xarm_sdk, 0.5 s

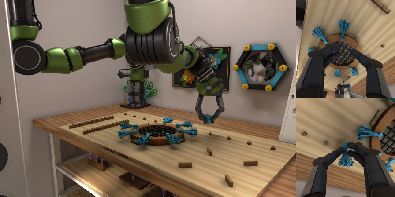R 566 -107 827, -2 2 -100, -53 85 3, 6, tips 0 -12 145, 12 12 147, -12 11 147. L 450 143 874, -6 -4 -100, 90 43 -7, 22, tips 0 20 146, 12 -19 147, -12 -19 147. Base. Camera -182 -543 1048, 70 70 -17, 70 -71 -2
right.set_servo_cartesian([566.4, -107.2, 827.2, 178.5, -0.3, -147.8])
right.set_gripper_position(40)
right.move_thumb(0.0, -11.6, 145.2)
right.move_index(11.5, 12.1, 146.6)
right.move_middle(-11.5, 10.8, 146.5)
left.set_servo_cartesian([450.1, 142.6, 874.1, -176.0, 0.4, 115.5])
left.set_gripper_position(149)
left.move_thumb(0.0, 20.2, 145.6)
left.move_index(11.5, -19.3, 147.0)
left.move_middle(-11.5, -18.9, 146.6)
base.move(0.0, 0.0, 0.0)

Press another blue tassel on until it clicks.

right.set_servo_cartesian([527.9, 55.2, 827.2, 177.9, 0.0, -124.4])
right.set_gripper_position(0)
right.move_thumb(0.0, -3.2, 141.9)
right.move_index(11.5, 3.4, 143.1)
right.move_middle(-11.5, 3.2, 143.6)
left.set_servo_cartesian([424.8, 295.6, 873.4, -174.5, -0.2, 120.3])
left.set_gripper_position(153)
left.move_thumb(0.0, 20.5, 145.4)
left.move_index(11.5, -19.5, 147.0)
left.move_middle(-11.5, -19.0, 146.6)
base.move(0.0, -0.1, 0.0)
